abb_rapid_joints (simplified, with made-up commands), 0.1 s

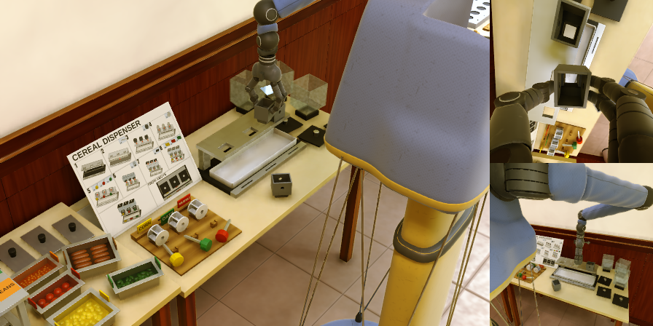R joints 83 45 -108 109 -69 -12 -39, 663 -245 254, 0 1 -100, -98 -20 0, 53, tips 0 -38 176, 15 37 178, -15 37 178. Torso joints 945. Base. Camera -560 1402 1522, 50 -62 -60, -78 -63 1
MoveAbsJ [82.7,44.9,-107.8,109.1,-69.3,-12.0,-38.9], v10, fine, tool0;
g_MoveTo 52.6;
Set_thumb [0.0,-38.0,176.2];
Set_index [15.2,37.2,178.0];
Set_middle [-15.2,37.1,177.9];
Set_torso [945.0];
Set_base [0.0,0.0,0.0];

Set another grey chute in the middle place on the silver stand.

MoveAbsJ [80.8,40.9,-106.4,104.3,-69.0,-12.6,-29.2], v300, fine, tool0;
g_MoveTo 38.1;
Set_thumb [0.0,-18.1,170.9];
Set_index [15.2,21.5,174.2];
Set_middle [-15.2,21.4,174.1];
